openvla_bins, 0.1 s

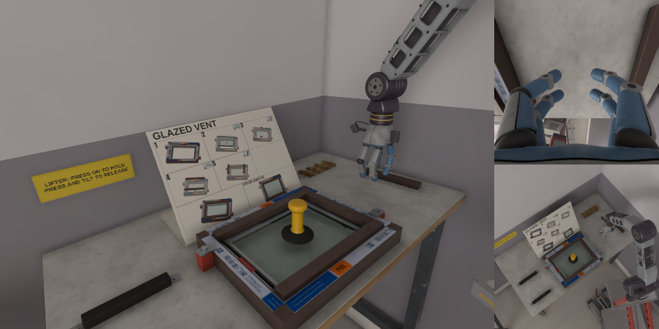R 383 23 813, 5 93 37, 79 -27 56, 43, tips 18 -30 147, 18 30 147, -18 30 147, -18 -30 146. Base. Camera 429, -6 -93 -37

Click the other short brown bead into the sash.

143 123 142 128 128 128 84 128 128 128 128 128 128 128 128 128 128 128 128 128 128 128
